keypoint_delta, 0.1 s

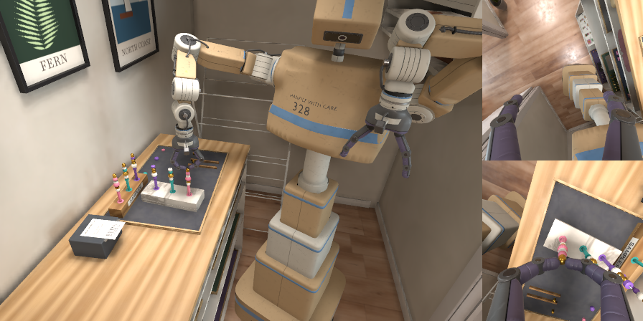R -176 636 909, 0 100 0, -99 0 -17, 7, tips 0 -12 130, 0 11 131. L 340 388 611, 0 100 0, -82 0 57, 126, tips 0 75 146, 0 -74 147. Base. Camera 806, 2 54 84, 100 -4 0

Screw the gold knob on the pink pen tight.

R500504500494501499507500502t500522482i500466469 L500500500501500500501500500 B500500500
